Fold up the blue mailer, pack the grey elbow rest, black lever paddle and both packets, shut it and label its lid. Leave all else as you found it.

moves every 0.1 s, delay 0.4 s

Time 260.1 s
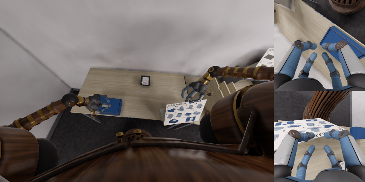C560 R613686334455578458430498571049t500467679i535500679m500535679r465500679e665561289 L437682323549584524474540412031t500526679i525500678m500475678r475500679e334602230

Rt500506500i495500500m500495500r505500500
R500499498t500506500i495500500m500495500r505500500
Rt500506500i495500500m500495500r505500500
Rt500506500i495500500m500495500r505500500
Rt500501499i495500500m500494500r506500500
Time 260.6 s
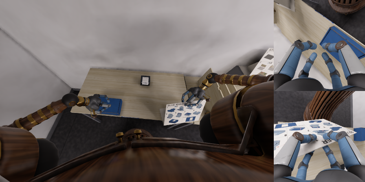C560 R614695330455579458430498571033t500476679i529500679m500528679r472500679e665566288 L437682323549584523474540412031t500526679i525500678m500475678r475500679e334602230

Rt500500499i494500500m500494500r506500500
Ri494500500m500494500r506500500
Ri494500500m500494500r506500500
R499499499i494500500m500494500r506500500
Ri494500499m500494499r506500499
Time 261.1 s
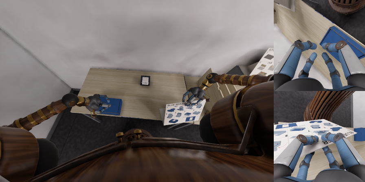C560 R614695330455579458430498571018t500483679i521500679m500520679r480500679e665566288 L437682323549584523474540412031t500526679i525500678m500475678r475500679e334602230

Ri499501499m500493499r507500499
Rm500498499r507500499
R499500499t500501499i496501498m500497498r503500498
R495499501t500506497i489501495m500490494r509500494
R489499504500501500500t500510495i482501491m499484490r515500490
